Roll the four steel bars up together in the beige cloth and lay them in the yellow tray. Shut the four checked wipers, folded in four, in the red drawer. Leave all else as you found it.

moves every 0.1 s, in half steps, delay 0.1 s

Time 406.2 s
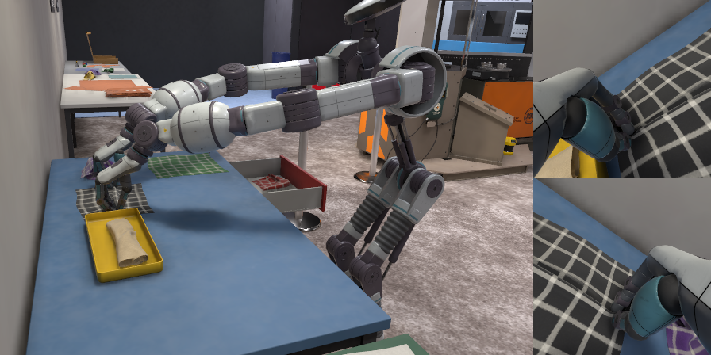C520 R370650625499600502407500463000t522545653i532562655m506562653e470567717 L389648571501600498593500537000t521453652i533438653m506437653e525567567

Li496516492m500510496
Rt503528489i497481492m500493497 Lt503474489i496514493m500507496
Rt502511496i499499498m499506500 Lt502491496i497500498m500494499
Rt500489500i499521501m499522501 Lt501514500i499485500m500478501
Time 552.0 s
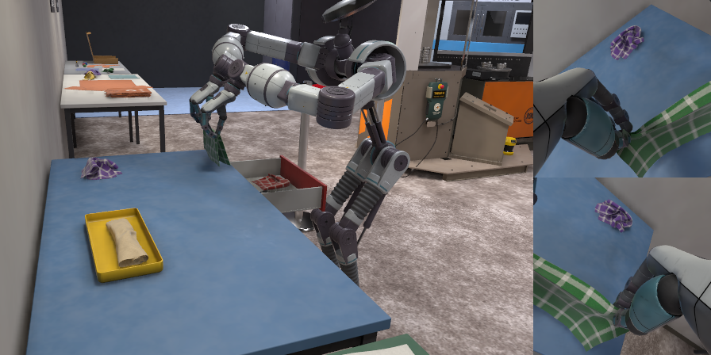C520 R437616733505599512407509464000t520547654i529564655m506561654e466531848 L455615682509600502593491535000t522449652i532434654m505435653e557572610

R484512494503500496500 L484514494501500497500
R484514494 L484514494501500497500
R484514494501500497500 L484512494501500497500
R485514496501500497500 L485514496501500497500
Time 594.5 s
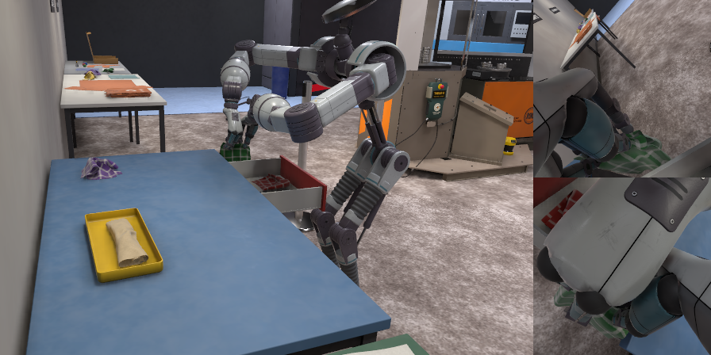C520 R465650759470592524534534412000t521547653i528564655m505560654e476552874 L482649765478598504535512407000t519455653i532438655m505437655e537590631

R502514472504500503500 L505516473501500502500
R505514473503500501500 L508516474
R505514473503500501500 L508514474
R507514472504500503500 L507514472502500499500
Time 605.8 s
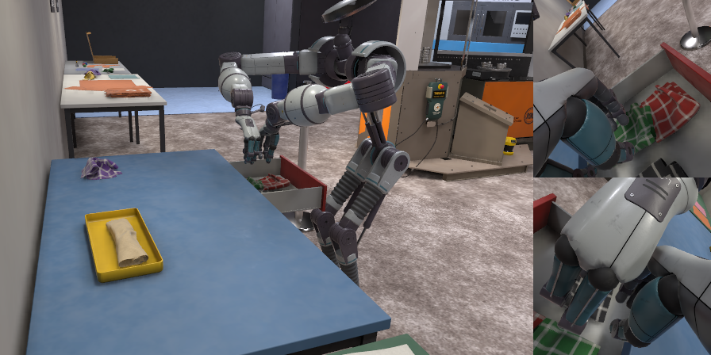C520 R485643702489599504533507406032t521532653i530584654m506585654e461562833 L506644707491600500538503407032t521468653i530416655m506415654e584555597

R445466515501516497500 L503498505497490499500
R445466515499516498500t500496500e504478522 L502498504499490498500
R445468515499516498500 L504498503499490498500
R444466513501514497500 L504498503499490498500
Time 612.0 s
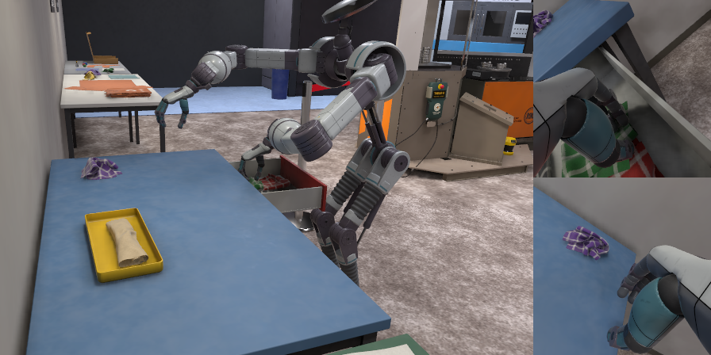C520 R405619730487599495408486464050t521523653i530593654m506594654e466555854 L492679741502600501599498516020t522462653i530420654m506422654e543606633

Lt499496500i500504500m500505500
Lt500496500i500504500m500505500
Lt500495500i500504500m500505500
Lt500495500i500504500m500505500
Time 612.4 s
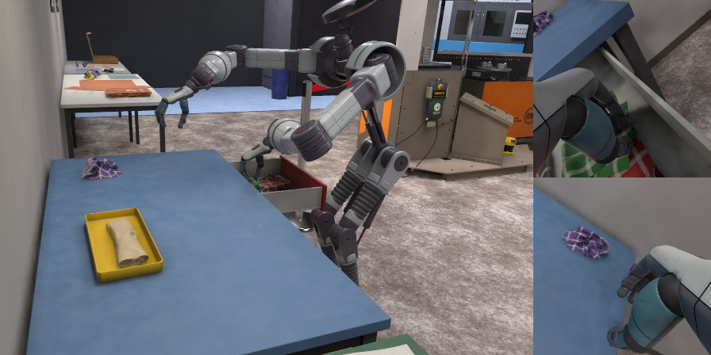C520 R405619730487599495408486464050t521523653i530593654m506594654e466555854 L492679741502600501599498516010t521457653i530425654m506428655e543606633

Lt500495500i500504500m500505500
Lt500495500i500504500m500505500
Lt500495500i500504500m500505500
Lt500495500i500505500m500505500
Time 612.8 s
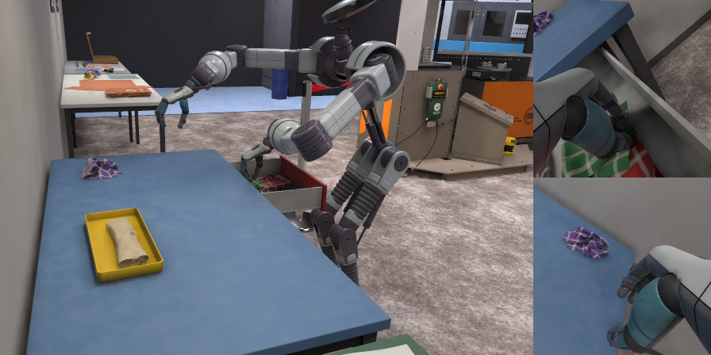C520 R405619730487599495408486464050t521523653i530593654m506594654e466555854 L492679741502600501599498516000t522452654i530429655m506435655e543606633

Lt500494500i500505500m500505500
Lt500493499i500506500
Lt500497499i500507499
Lt500495498i500508498
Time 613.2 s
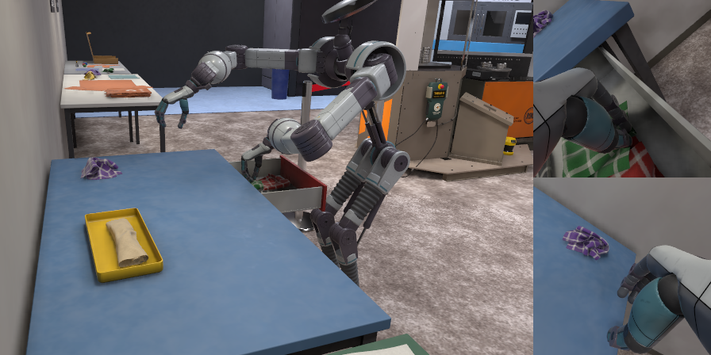C520 R405619730487599495408486464050t521523653i530593654m506594654e466555854 L492679741502600501599498516000t522452655i530432656m505438656e543606633

Lt501483494i499511496m501506497
Lt502470489i499517493m501509495
Lt504461483i498523489m501511493
hold
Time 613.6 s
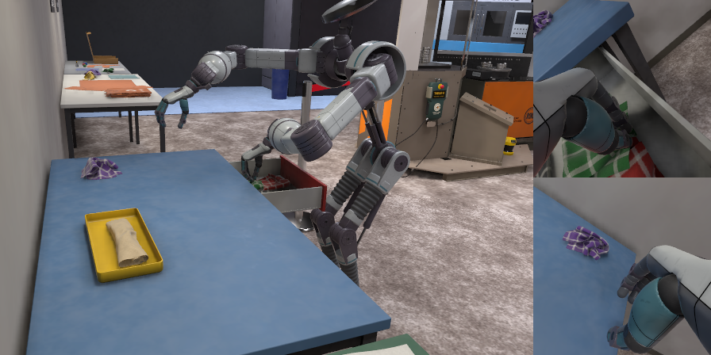C520 R405619730487599495408486464050t521523653i530593654m506594654e466555854 L492679741502600501599498516000t522451655i531433656m506440655e543606633

Lt503464484
Li494520490
Lt505477489i495516492m502505498
hold
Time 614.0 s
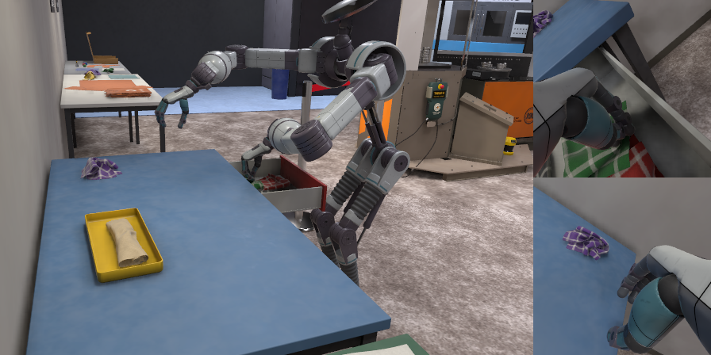C520 R405619730487599495408486464050t521523653i530593654m506594654e466555854 L492679741502600501599498516000t520435649i534439653m505445651e543606633

Lt505481490
Li498519491m500502500
hold
hold
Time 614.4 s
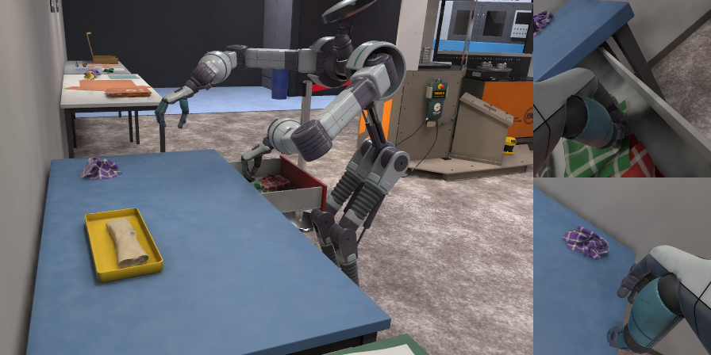C520 R405619730487599495408486464050t521523653i530593654m506594654e466555854 L492679741502600501599498516000t520434649i533438654m506448649e543606633

Li496517492
hold
hold
Li500519491
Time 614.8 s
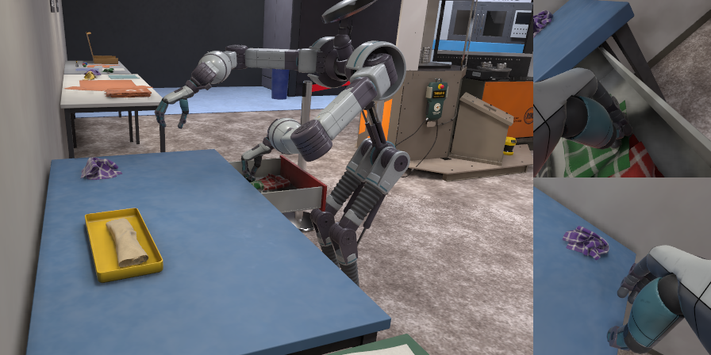C520 R405619730487599495408486464050t521523653i530593654m506594654e466555854 L492679741502600501599498516000t518434649i529437654m507449648e543606633

hold
hold
L501496502i500519491
L503492501
L503490501
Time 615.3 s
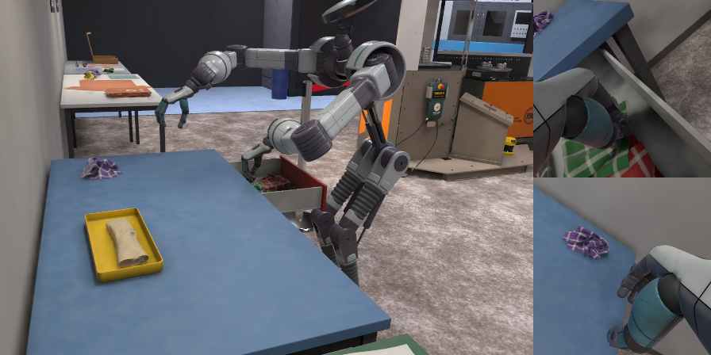C520 R405619730487599495408486464050t521523653i530593654m506594654e466555854 L492679741502600501599498516000t518434649i530437654m506449648e543606633

L504490500e496490500
L507492501
L510492502
L512494501
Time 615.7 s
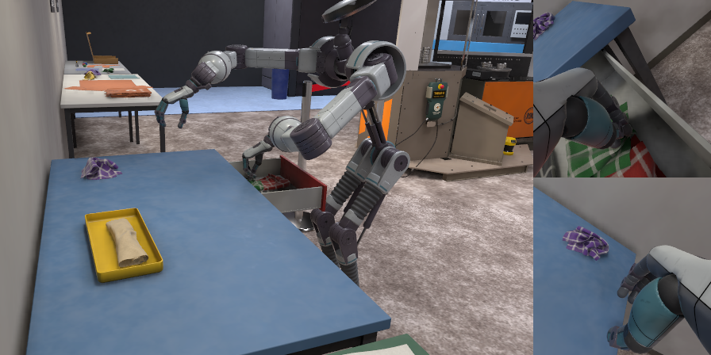C520 R405619730487599495408486464050t521523653i530593654m506594654e466555854 L493677741502600501599498516000t518433649i530437654m507449648e543604633

L510494502
hold
Lt503515504i501498501m499487507
L500500500t502515504m498487507
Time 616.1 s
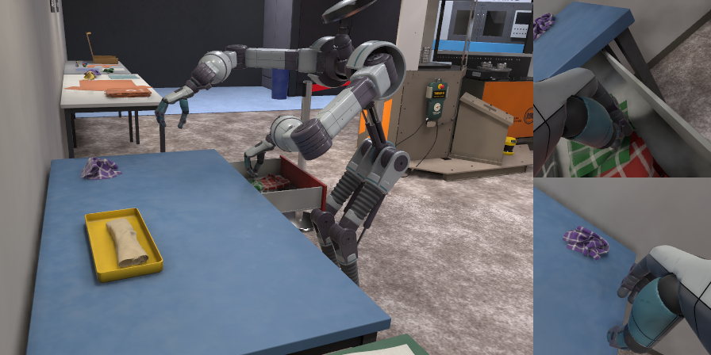C520 R405619730487599495408486464050t521523653i530593654m506594654e466555854 L495676741502600501599498516000t519434648i530437654m507449648e543605633

Lt501516504i501498502m497487508
Lt500513503i500499501
Lt500514503i500498501m496487508
Lt499513503i501497501
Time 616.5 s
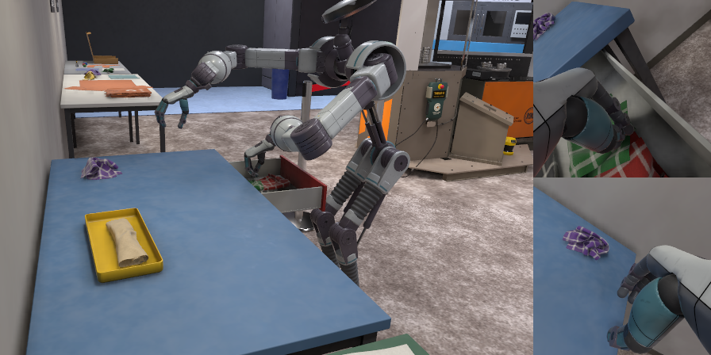C520 R405619730487599495408486464050t521523653i530593654m506594654e466554854 L495676741502600501599498516000t520436647i532438655m507451647e543605633

Lt498512503m495485510
Lt498511502m494485510
Li501496501
Lt497512502i502495501m493485509
L497496499t496519503i503488503m492481510
L495492498t495530503i502477505m492467511
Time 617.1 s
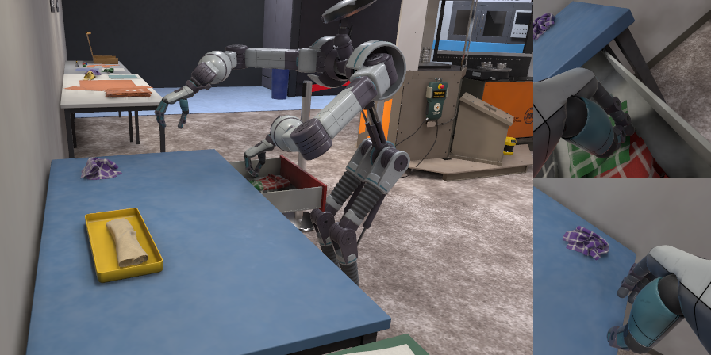C520 R405619730487599495408486464050t521523653i530593654m506594654e466555854 L494676741502600501599498516000t521438646i534438654m507452646e543604633

L493492499t495535504i502474505m491463513
L494492501t497525503i499485501m497476504
L496492500i499490500m501490500
L495492498t502502501i498495499m503496498
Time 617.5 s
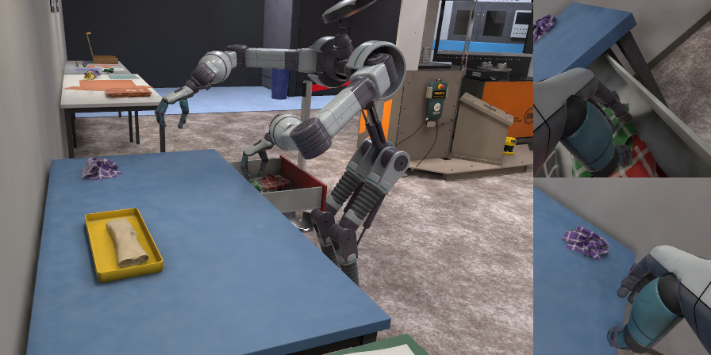C520 R405619730487599495408486464050t521523653i530593654m506594654e466554854 L493674741502600501599498516039t517472650i535411658m500415657e543604633

L495492498t502500501i498498499m502499498
L495492498t502499501i497502498m502500498
Lt502499501i498504498m502501499
Lt502499501i498503498
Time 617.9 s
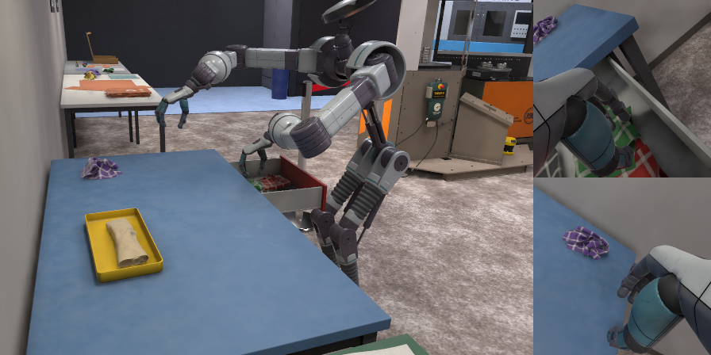C520 R405619730487599495408486464050t521523653i530593654m506594654e466554854 L492672741502600501599498516037t519471652i532413656m503414655e542603633

Lt501499501m502500500
Lt501499501
hold
Li500501500
Lt501499501i499501499m501500499
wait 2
L498470496t500502500i500497500m500497500e493480494
L498440490499500503500t500506500i500494500m500494500e490464487
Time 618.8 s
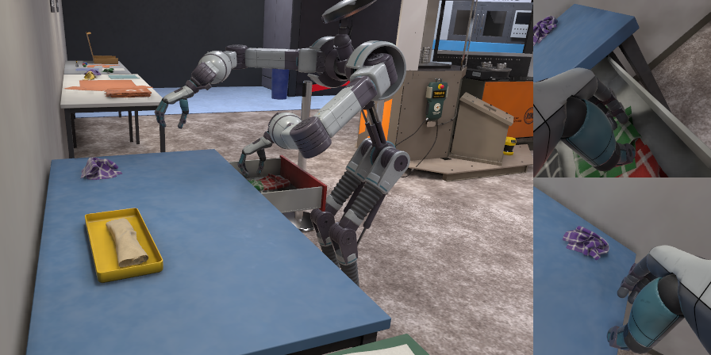C520 R405619730487599495408486464050t521523653i530593654m506594654e466555854 L492672741502600501599498516034t521469653i530415654m506415654e542601632

L496424486t500508500i500492500m500493500e492458484
L498428486e494460483
L495428485500500500500e495460485
L490430483499498503500m500499500e497460484
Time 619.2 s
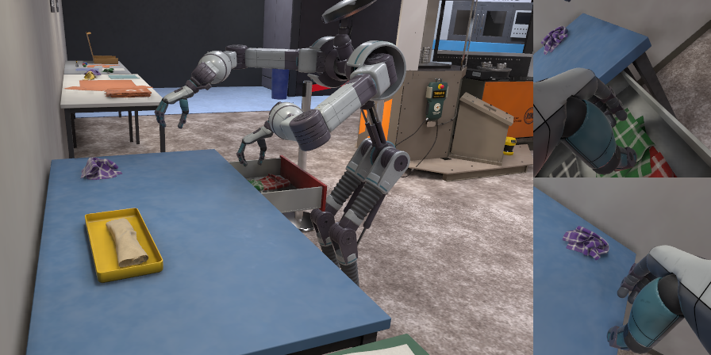C520 R405619730487599495408486464050t521523653i530593654m506594654e466555854 L491656738500600500599500516049t521477653i530407654m506407654e541593628

L478434473497496504500e500458480
L467438463497492504500e504458476
L461440459500492504500e508460479
L461440459498492505500e508460479
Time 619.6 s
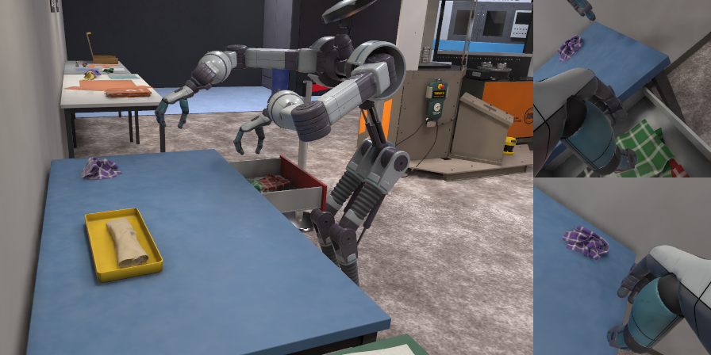C520 R405619730487599495408486464050t521523653i530593654m506594654e466555854 L486642731497600499598503520050t521478653i530407654m506407655e542584624

L462440458498492505500e508460480
L464442462498492505500e508462483
L477464475500494504500e506476488
hold
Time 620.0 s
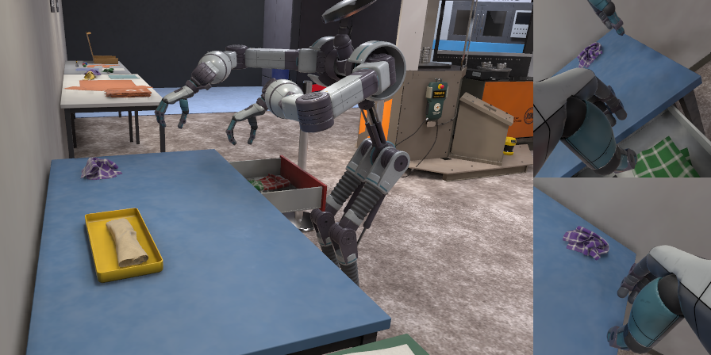C520 R405619730487599495408486464050t521523653i530593654m506594654e466555854 L478629723493600498596507526050t521478653i530406654m506407655e544576620

hold
L498500501
hold
R501500502
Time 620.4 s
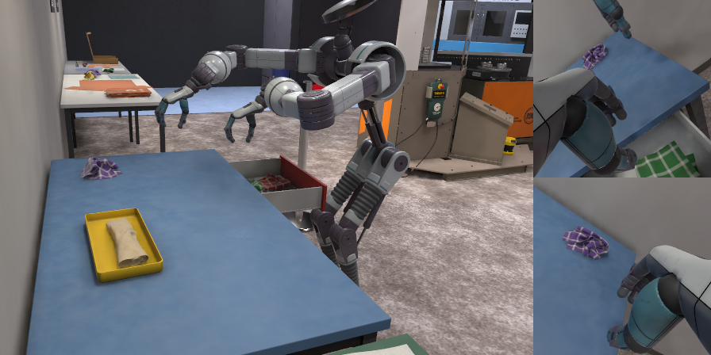C520 R405619730487599495408486464050t521523653i530593654m506594654e466555854 L478629722493600499596507526050t521478653i530406654m506407655e543576620

R504500505 B502501500
R507500506 B504502500
R508502507 B506503500
R509502509 B507504500
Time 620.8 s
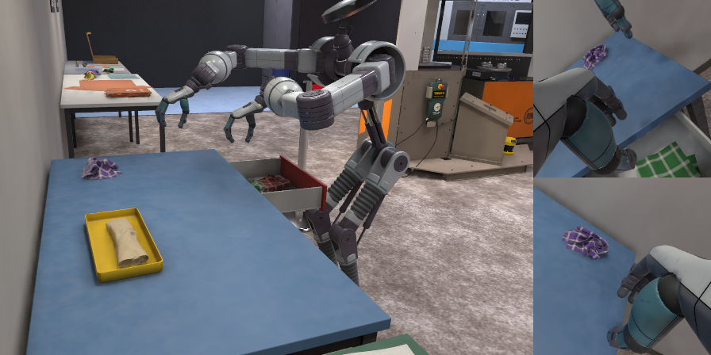C520 R405619730487599495408486464050t521523653i530593654m506594654e466555854 L477629721493600498596507526050t521478653i530406654m506407655e542576619

R510500513 B508504500
R514500515 B510504500
R518500518 B511505500
R517502521 B512506500
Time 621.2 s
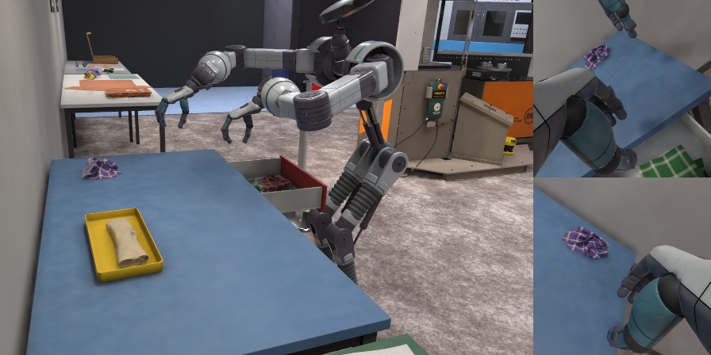C520 R405618730487599495408486464050t521523653i530593654m506594654e464555855 L474629718493600499596507526050t521478653i530406654m506407655e539576616

R518502520500500500500e511494523 B513506500
R521500521 B513507500
R519500522 B514507500
R522502523 B514507500
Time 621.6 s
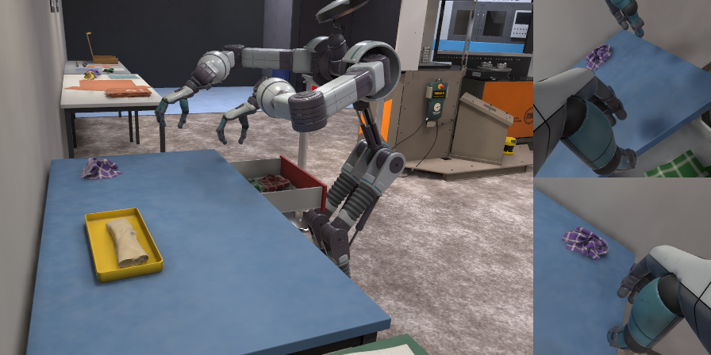C520 R405619730487599495408486464050t521523653i530593654m506594654e462555855 L469629713493600499596507526050t521478653i530406654m506407655e535576611

R521500525 B515507500
R523500525 B515507500
R522500523 B515507501
R521500521 B514507501
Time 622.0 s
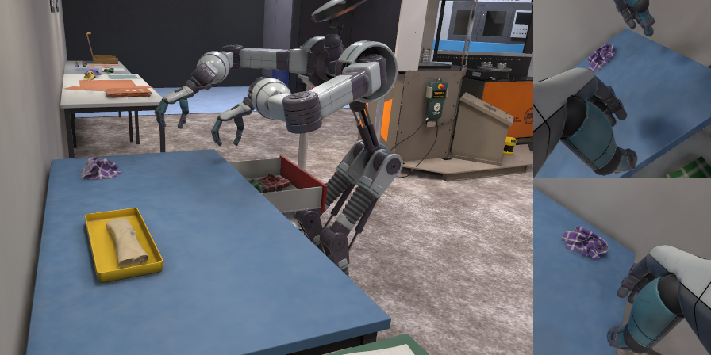C520 R405619730487599495408486464050t521523653i530593654m506594654e460555856 L464629708493600499596507526050t521478653i530406654m506407655e530576606

R520500524 B513507500
R520500524e514492524 B513507500
R519500522 B513506500
R516500519 B512506500
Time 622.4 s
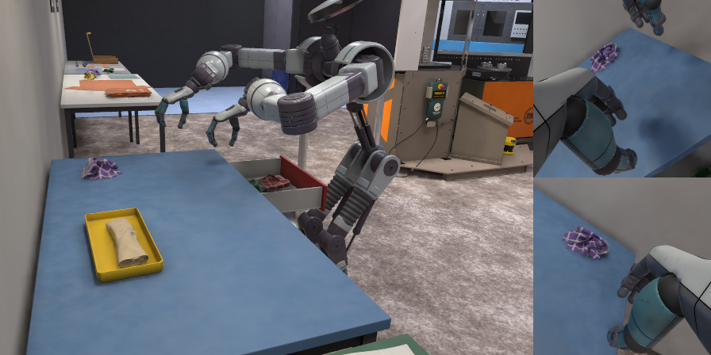C520 R405619730487599495408486464050t521523653i530593654m506594654e459554856 L460629703493600499596507526050t521478653i530406654m506407655e526577601

R514500515 B510505500
R513502514 B509504500
R513500514 B508504500
R510500513 B506503500
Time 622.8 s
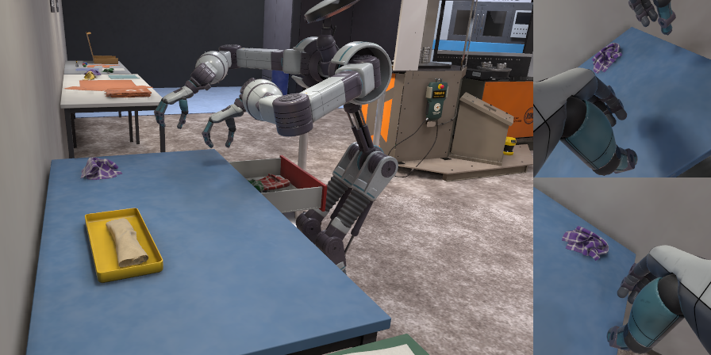C520 R404619730487599495408486464050t521523653i530593654m506594654e458555856 L457629700493600499596507526050t521478653i530406654m506407655e523576597

R508500507 B505502500
R504500505 B503502500
R502500504 B502501500
hold
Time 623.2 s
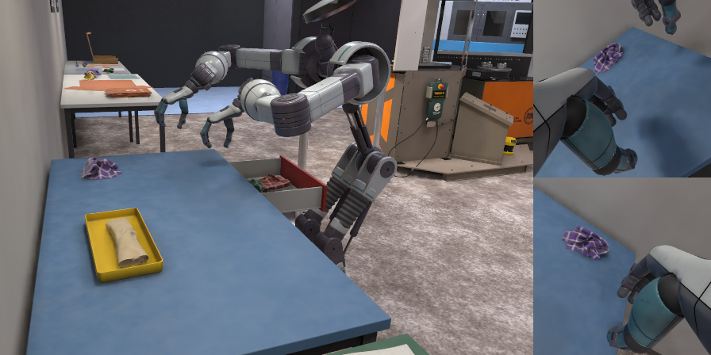C520 R404619730487599495408486464050t521523653i530593654m506594654e458555856 L456629698493600499596507526050t521478653i530406654m506407655e522576596

hold
hold
hold
hold
L463500482500496500500
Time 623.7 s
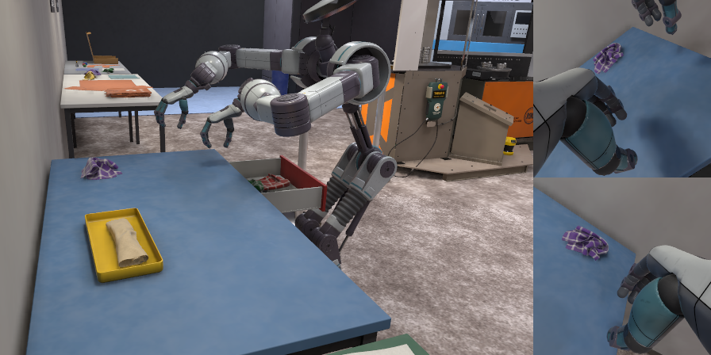C520 R404619730487599495408486464050t521523653i530593654m506594654e458555856 L456629699493600499596507526050t521478653i530406654m506407655e522576596

L427498464500492500500e498490501
L412498455499490498500e496486500
L411498456499488498500e491488504
L411498458500488500500e488492508
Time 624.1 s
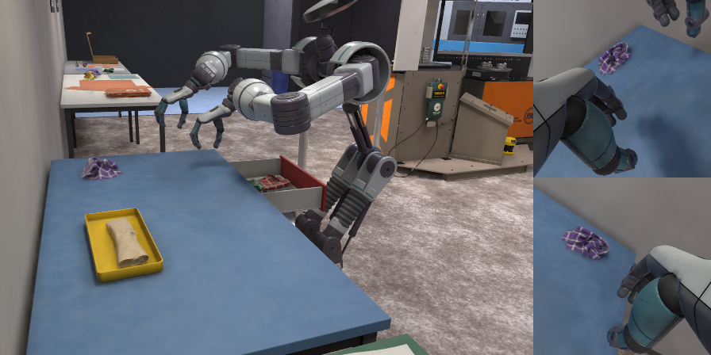C520 R404619730487599495408486464050t521523653i530593654m506594654e458555856 L439629690495600498594506533050t521478653i530406654m506407655e520574597

L413496457500490500500e486492509
L413496457500490500500e485494511
L412496455499490503500e483494515
L413498457499490503500e481494516
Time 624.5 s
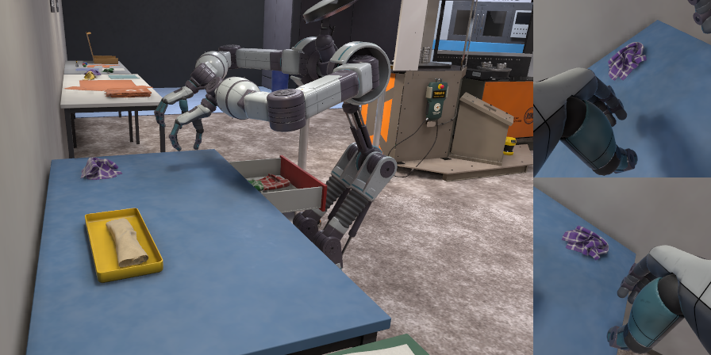C520 R404619730487599495408486464050t521523653i530593654m506594654e458555856 L422628681496600497592505539050t521478653i530406654m506407655e517573599

L413500457500488500500e476496520
L411496456500488500500e474494524
L411496456498490501500e473494526
L413498457499490503500e472494529
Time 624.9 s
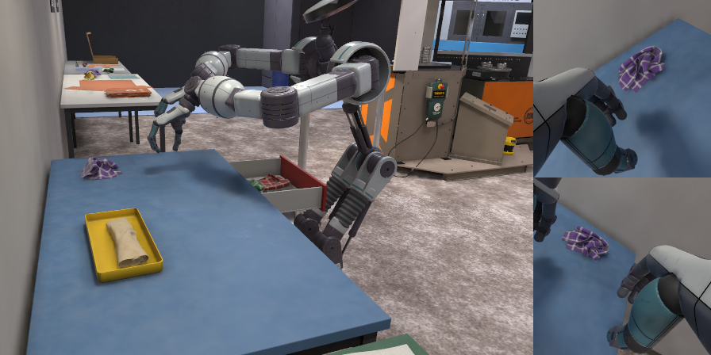C520 R404619730487599495408486464050t521523653i530593654m506594654e458555856 L404628671497600497588504547050t521478653i530406654m506407655e511571605

L414498459499488503500e469496532
L419506465500490500500e468500535
L426514471500492500500e467504538
L428516474500492500500e469504541
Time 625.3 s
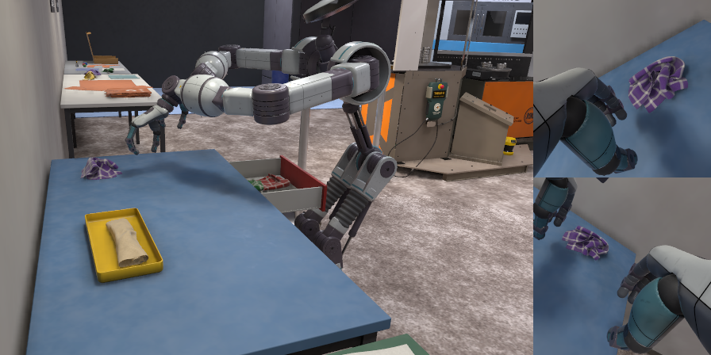C520 R404619730487599495408486464050t521523653i530593654m506594654e458555856 L384629662498600497584503554050t521478653i530406654m506407655e503571612

L430516478500492500500e467504547
L430516478500492500500e466504549
L430518478500492500500e466506554
L429518476500492500500e464504559
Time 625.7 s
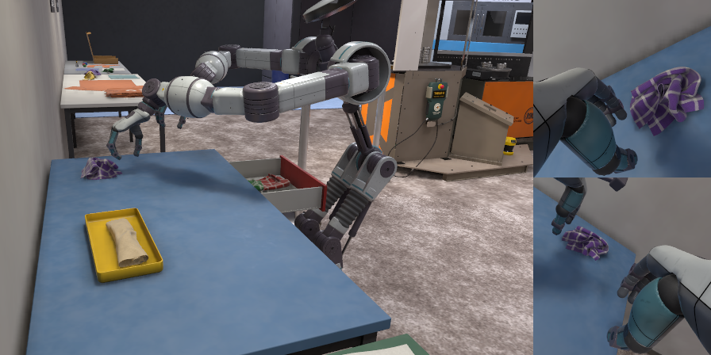C520 R404619730487599495408486464050t521523653i530593654m506594654e458555856 L371632657500600497581501558050t521478653i530406654m506407655e495572624

L432518477500494500500e464502564
L443524483500496500500
L455526488501496502500
L465532492499498503500
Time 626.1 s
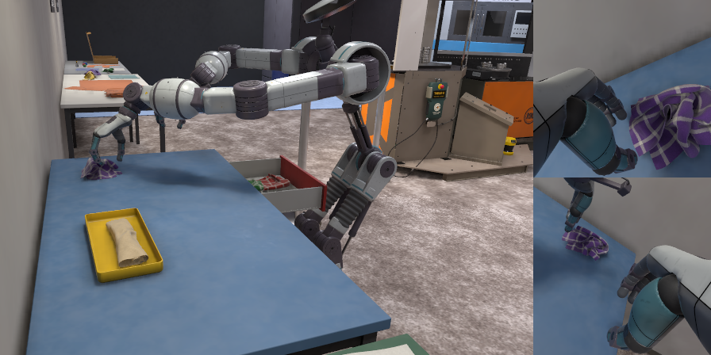C520 R404619730487599495408486464050t521523653i530593654m506594654e458555856 L357637653502600499579499562050t521478653i530406654m506407655e488573637

L471530494
L483520497
hold
hold
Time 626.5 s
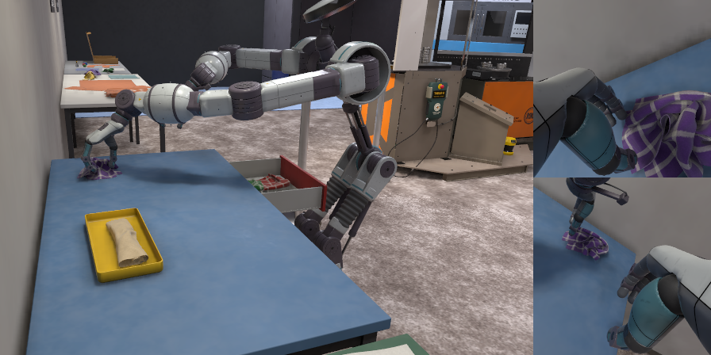C520 R404619730487599495408486464050t521523653i530593654m506594654e458555856 L353641652501600498579500562050t521478653i530406654m506407655e486575642

hold
hold
L511504508t500497500i500501500m500502500
L520508515t500496500i500504500m500504500
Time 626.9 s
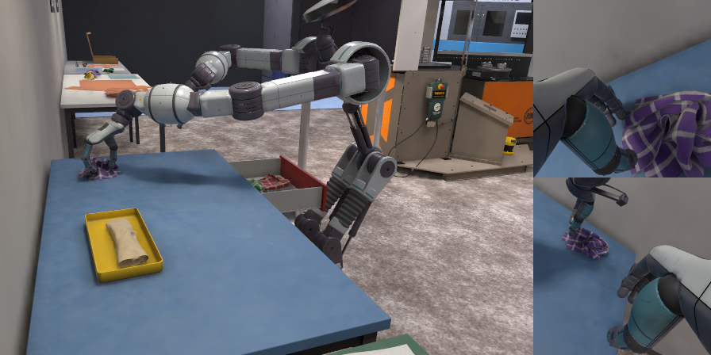C520 R404619730487599495408486464050t521523653i530593654m506594654e458555856 L354641652501600498579501562050t521477653i530407654m506407654e486575641

L521510512t501492499m500503500
L515512508t500499500i500500501m500501500
L507514506t500499500i500500501m500501500
L501516502t500502500i500501500
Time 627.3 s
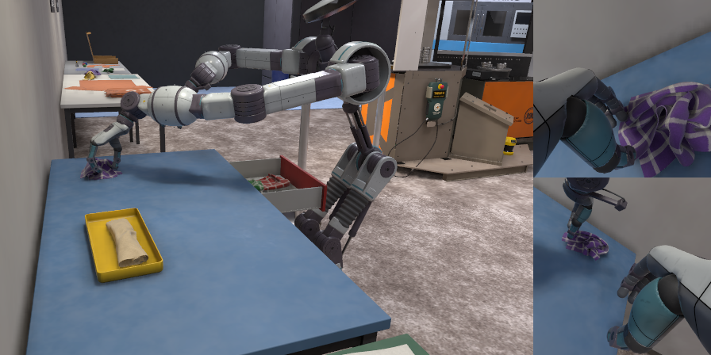C520 R404619730487599495408486464050t521523653i530593654m506594654e458555856 L357644654501600498579501562043t521473653i530408655m506410654e488577638

L495512498
L493510494
L492506493
L492506493
